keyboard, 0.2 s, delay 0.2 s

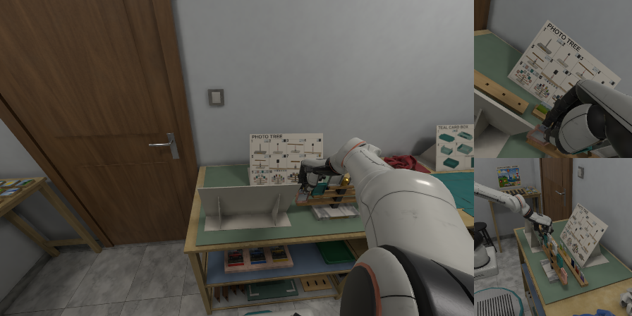R 293 477 508, -2 100 4, -5 -4 100, 0, tips 21 56 176, 34 73 178, 9 75 178, -14 61 79, -31 59 72. Base. Camera 635, 0 53 85, 100 0 0

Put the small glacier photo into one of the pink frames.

> r5 z2 thumb 0 -2 0 index 0 2 0 middle 0 2 0
